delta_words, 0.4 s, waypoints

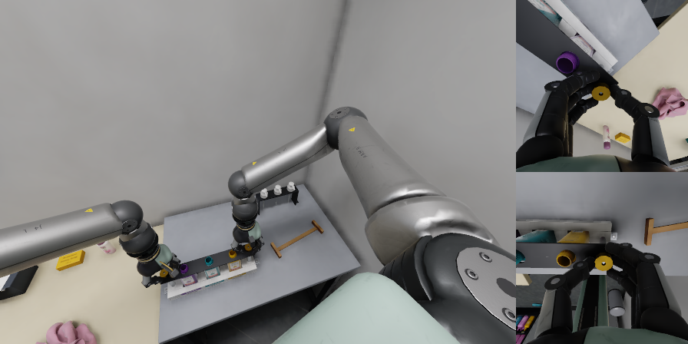R -36 669 345, 1 100 0, 92 0 40, 22, tips 0 -18 145, 23 14 145, 0 21 147, -23 13 146. L -309 672 255, -4 100 1, -54 -2 -84, 22, tips 0 19 145, 23 -13 145, 0 -20 147, -23 -11 144. Base. Camera 1660, 0 66 75, 100 0 0

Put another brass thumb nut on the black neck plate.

R away 2 cw 52 tipright 1 close 15t500504499i500501500m500492498r500501500 L left 3 down 2 tipnear 1 cw 52 tipright 2 close 15t500493497i500498500m500508498r500497501 B500500500
